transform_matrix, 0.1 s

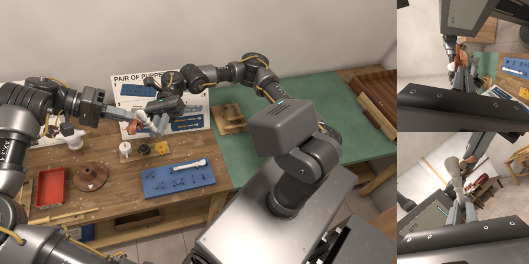R 415 22 450, -56 82 8, 72 53 -44, 13. L 463 62 507, -67 -65 -35, 32 16 -93, 2. Base. Camera 49 292 1047, 38 -47 -80, -73 -68 5
right matrix: 0.408 0.720 -0.562 0.415 0.191 0.534 0.824 0.022 0.893 -0.443 0.080 0.450; gripper: 0.013
left matrix: -0.663 0.324 -0.675 0.463 0.741 0.159 -0.652 0.062 -0.104 -0.933 -0.345 0.507; gripper: 0.002
base: 0.000 0.000 0.000

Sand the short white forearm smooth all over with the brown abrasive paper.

right matrix: 0.408 0.720 -0.561 0.415 0.191 0.534 0.824 0.022 0.893 -0.443 0.080 0.450; gripper: 0.000
left matrix: -0.662 0.324 -0.675 0.458 0.742 0.159 -0.652 0.057 -0.104 -0.933 -0.346 0.501; gripper: 0.000
